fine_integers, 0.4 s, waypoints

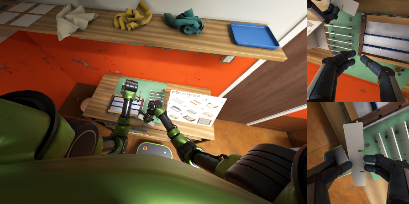R 347 117 901, 9 18 -98, 94 -33 2, 23, tips 0 -20 129, 12 20 130, -12 20 130. L 472 226 1009, 14 -25 -96, 1 97 -25, 10, tips 0 14 145, 12 -13 147, -12 -13 146. Base. Camera 96 13 1754, 45 8 -89, 18 -98 0
34670,11674,90064,-24664,-17579,-2706,2313,0,-2015,12893,1151,2009,13047,-1151,2007,13032,47174,22563,100882,-121,29754,-3839,1030,0,1444,14528,1151,-1300,14655,-1152,-1292,14644,0,0,0

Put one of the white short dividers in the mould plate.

38936,14448,95956,-23843,-9902,-3193,816,0,-1507,12622,1151,1654,12897,-1151,1649,12890,47492,20295,104928,-134,27653,-7928,1220,0,1519,14521,1152,-1331,14672,-1152,-1415,14645,-3,-8,-1
